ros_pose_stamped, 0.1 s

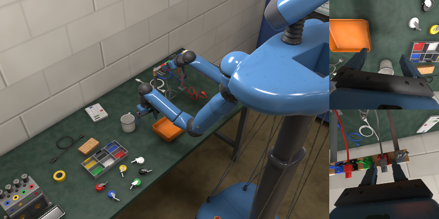R 708 122 323, 75 16 -64, -20 98 1, 42. L 510 384 181, 0 0 -100, 0 100 0, 94. Base. Camera -620 1008 1512, 60 -39 -70, -56 -83 -1
right_pose: {position: {x: 0.7084, y: 0.1218, z: 0.3228}, orientation: {x: -0.091, y: 0.901, z: 0.046, w: 0.421}}
right_gripper: {position: 0.0423}
left_pose: {position: {x: 0.5102, y: 0.3838, z: 0.1812}, orientation: {x: 0.000, y: -1.000, z: 0.000, w: 0.000}}
left_gripper: {position: 0.0940}
base: {forward: 0.0000, left: 0.0000, turn_left: 0.000}

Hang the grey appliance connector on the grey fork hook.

right_pose: {position: {x: 0.7091, y: 0.1206, z: 0.3239}, orientation: {x: -0.091, y: 0.902, z: 0.045, w: 0.420}}
right_gripper: {position: 0.0023}
